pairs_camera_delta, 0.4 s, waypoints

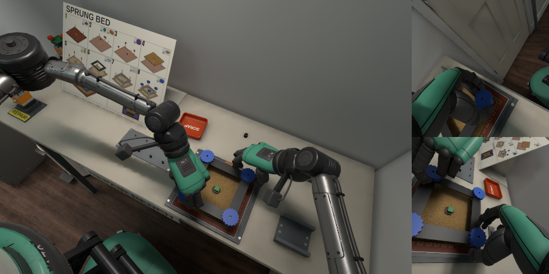R 116 103 596, -4 55 83, -68 -62 38, 49, tips 15 15 124, 24 78 125, 7 79 125, -10 40 66, -22 39 59. L -51 146 560, -4 56 83, -56 -70 44, 34, tips 19 -22 124, 24 -72 125, 6 -70 125, -10 -43 56, -22 -42 51. Base. Camera 603, 4 -56 -83

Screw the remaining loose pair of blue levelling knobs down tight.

R: position x=+0 y=+0 z=+0 grip=+1 thumb thumb_x=+0 thumb_y=+0 thumb_z=+0 index index_x=+0 index_y=+0 index_z=+0 middle middle_x=+0 middle_y=+0 middle_z=+0 ring ring_x=+0 ring_y=+0 ring_z=-1 little little_x=+0 little_y=+0 little_z=+0 | L: position x=+0 y=+0 z=-1 rotation rx=+0.0 ry=+0.2 rz=+0.5 grip=+2 thumb thumb_x=+0 thumb_y=+1 thumb_z=+0 index index_x=+0 index_y=-1 index_z=+0 middle middle_x=+0 middle_y=-1 middle_z=+0 ring ring_x=+0 ring_y=+0 ring_z=+0 little little_x=+1 little_y=+1 little_z=+1 | base forward=+0 left=+0 turn_left=+0.0
